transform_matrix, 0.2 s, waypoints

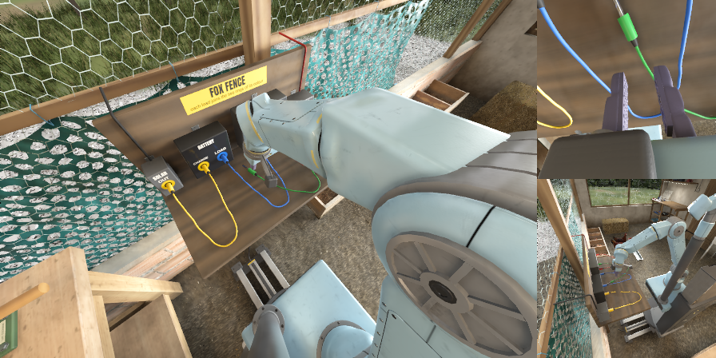R 142 521 85, 0 22 -98, 100 -1 0, 24. Camera -18 240 507, 33 43 -84, 80 -60 0
matrix: 0.010 1.000 0.002 0.142 0.976 -0.010 0.219 0.521 0.219 0.000 -0.976 0.085; gripper: 0.024

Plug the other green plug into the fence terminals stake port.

matrix: -0.041 0.999 -0.011 0.144 0.964 0.042 0.262 0.519 0.262 0.000 -0.965 0.075
